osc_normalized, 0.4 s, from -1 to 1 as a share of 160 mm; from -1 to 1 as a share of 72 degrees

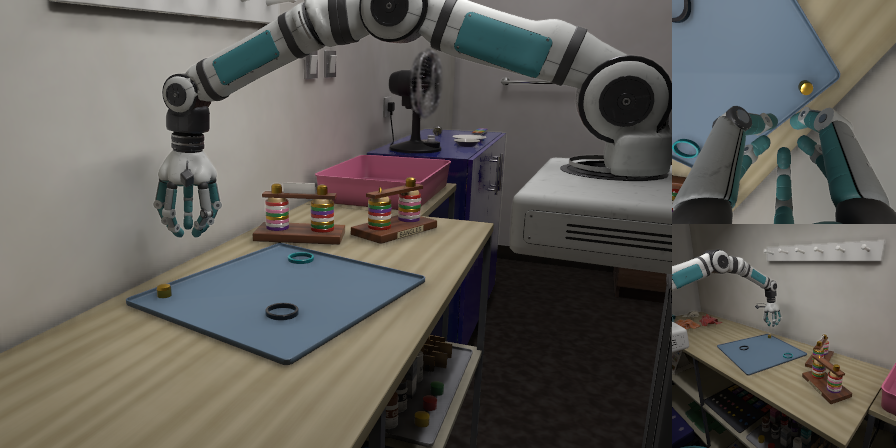R 789 95 130, 8 1 -100, 96 -26 7, 36, tips 0 -26 146, 24 -8 146, 15 21 147, -15 21 146, -25 -8 147. Base. Camera 36 965 443, 43 -86 -27, -89 -45 0

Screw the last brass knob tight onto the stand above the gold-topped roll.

[0.114, 0.298, -0.349, -0.007, 0.002, 0.083, 0.55, 0.000, 0.000, 0.000, 0.000, 0.000, 0.000, 0.000, 0.000, 0.000, 0.000, 0.000, 0.000, 0.000, 0.000, 0.000, 0.000, 0.000, 0.000]
